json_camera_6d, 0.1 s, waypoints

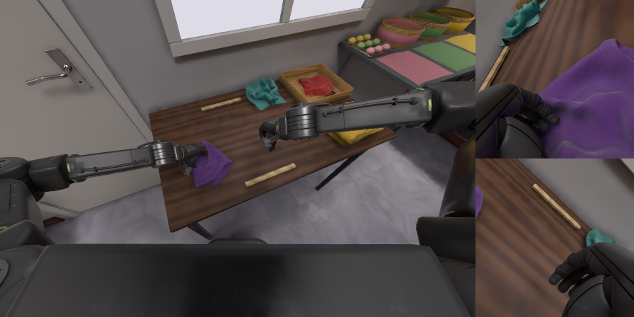R 100 -57 551, 1 53 85, -35 -79 50, 50, tips 13 8 104, 17 71 105, 3 71 105, -10 71 102, -23 72 92. L -158 10 657, 2 50 87, -51 75 -42, 60, tips 13 -1 104, 17 -73 105, 4 -73 105, -11 -74 102, -23 -75 91. Base. Head 0 58. Camera 1336, 0 -53 -85
{"right": {"position": [0.100, -0.057, 0.551], "rotation": [-0.938, 0.296, -0.180, -0.347, -0.793, 0.501], "gripper": 0.050, "thumb": [0.013, 0.008, 0.104], "index": [0.017, 0.071, 0.105], "middle": [0.003, 0.071, 0.105], "ring": [-0.010, 0.071, 0.102], "little": [-0.023, 0.072, 0.092]}, "left": {"position": [-0.158, 0.010, 0.657], "rotation": [0.861, 0.432, -0.269, -0.508, 0.753, -0.418], "gripper": 0.060, "thumb": [0.013, -0.001, 0.104], "index": [0.017, -0.073, 0.105], "middle": [0.004, -0.073, 0.105], "ring": [-0.011, -0.074, 0.102], "little": [-0.023, -0.075, 0.091]}, "base": [0.000, 0.000, 0.000], "head": [0.002, 1.011]}

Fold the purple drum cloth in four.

{"right": {"position": [0.100, -0.057, 0.551], "rotation": [-0.938, 0.297, -0.179, -0.347, -0.793, 0.502], "gripper": 0.050, "thumb": [0.013, 0.008, 0.104], "index": [0.018, 0.071, 0.105], "middle": [0.003, 0.071, 0.105], "ring": [-0.011, 0.071, 0.103], "little": [-0.023, 0.072, 0.091]}, "left": {"position": [-0.156, 0.009, 0.661], "rotation": [0.861, 0.433, -0.268, -0.508, 0.760, -0.406], "gripper": 0.064, "thumb": [0.013, 0.003, 0.104], "index": [0.017, -0.074, 0.105], "middle": [0.004, -0.074, 0.105], "ring": [-0.011, -0.074, 0.102], "little": [-0.023, -0.076, 0.091]}, "base": [0.000, 0.000, -0.001], "head": [0.003, 1.010]}
